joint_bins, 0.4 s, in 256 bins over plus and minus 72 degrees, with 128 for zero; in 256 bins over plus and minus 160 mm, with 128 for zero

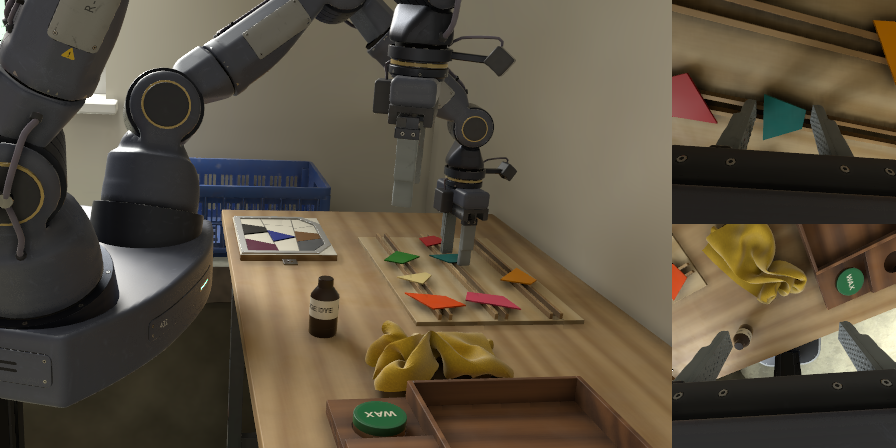R joints -27 32 6 88 -21 73 41, 445 -27 1046, 0 0 -100, 0 -100 0, 110. L joints 25 45 -1 79 -23 50 16, 510 428 828, 0 0 -100, 47 -88 0, 56. Torso joints 512. Base. Camera 500 -893 1244, -15 95 -28, 98 17 7

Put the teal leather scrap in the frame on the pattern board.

128 128 128 128 128 128 128 255 128 128 128 128 128 128 128 94 128 128 128 128
